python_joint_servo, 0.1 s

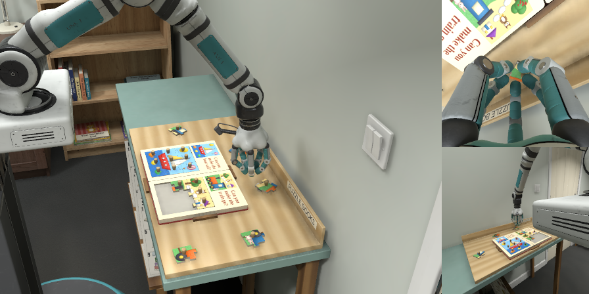R joints 8 51 91 1 33 -8, 652 -75 88, 8 0 -100, 100 -1 8, 22, tips 0 -19 147, 18 -6 147, 11 15 146, -11 15 147, -18 -5 147. Torso joints 780. Base. Camera 228 -1215 911, 24 82 -53, 96 -27 1
arm.servo_j([0.131, 0.895, 1.596, 0.019, 0.575, -0.138])
arm.gripper.move(0.022)
arm.move_thumb(0.000, -0.019, 0.147)
arm.move_index(0.018, -0.006, 0.147)
arm.move_middle(0.011, 0.015, 0.146)
arm.move_ring(-0.011, 0.015, 0.147)
arm.move_little(-0.018, -0.005, 0.147)
torso.move(0.780)
base.move(0.000, 0.000, 0.000)

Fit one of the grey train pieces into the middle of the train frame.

arm.servo_j([0.137, 0.950, 1.484, 0.030, 0.600, -0.158])
arm.move_thumb(0.000, -0.018, 0.147)
arm.move_index(0.017, -0.005, 0.147)
arm.move_ring(-0.011, 0.016, 0.147)
